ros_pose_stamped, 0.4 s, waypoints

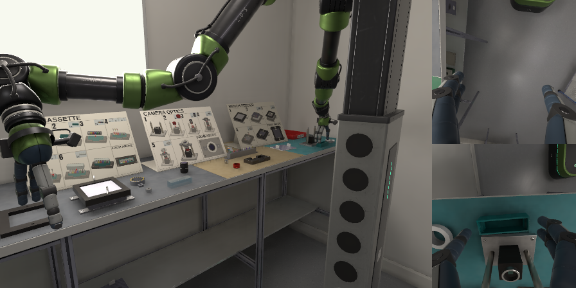R 297 -805 45, 0 0 -100, 11 99 0, 112, tips 0 -65 145, 12 64 146, -12 64 146. L 253 740 166, 0 0 -100, -100 0 0, 126, tips 0 75 145, 12 -74 147, -12 -74 147. Base. Camera -284 863 379, 65 -73 -21, -75 -66 -1
right_pose: {position: {x: 0.2971, y: -0.8048, z: 0.0449}, orientation: {x: 0.053, y: 0.999, z: -0.001, w: 0.001}}
right_gripper: {position: 0.1118}
right_thumb: {thumb_x: 0.0000, thumb_y: -0.0649, thumb_z: 0.1452}
right_index: {index_x: 0.0115, index_y: 0.0640, index_z: 0.1465}
right_middle: {middle_x: -0.0115, middle_y: 0.0640, middle_z: 0.1465}
left_pose: {position: {x: 0.2531, y: 0.7397, z: 0.1660}, orientation: {x: 0.707, y: -0.707, z: 0.000, w: 0.001}}
left_gripper: {position: 0.1261}
left_thumb: {thumb_x: 0.0000, thumb_y: 0.0752, thumb_z: 0.1454}
left_index: {index_x: 0.0115, index_y: -0.0741, index_z: 0.1465}
left_middle: {middle_x: -0.0115, middle_y: -0.0741, middle_z: 0.1465}
base: {forward: 0.0000, left: 0.0000, turn_left: 0.000}

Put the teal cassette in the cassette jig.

right_pose: {position: {x: 0.2975, y: -0.8052, z: 0.0248}, orientation: {x: 0.054, y: 0.999, z: 0.002, w: 0.002}}
right_gripper: {position: 0.1115}
right_thumb: {thumb_x: 0.0000, thumb_y: -0.0652, thumb_z: 0.1451}
right_index: {index_x: 0.0115, index_y: 0.0636, index_z: 0.1461}
right_middle: {middle_x: -0.0115, middle_y: 0.0636, middle_z: 0.1461}
left_pose: {position: {x: 0.2532, y: 0.7398, z: 0.1660}, orientation: {x: 0.707, y: -0.707, z: 0.000, w: 0.001}}
base: {forward: 0.0000, left: -0.0002, turn_left: 0.000}
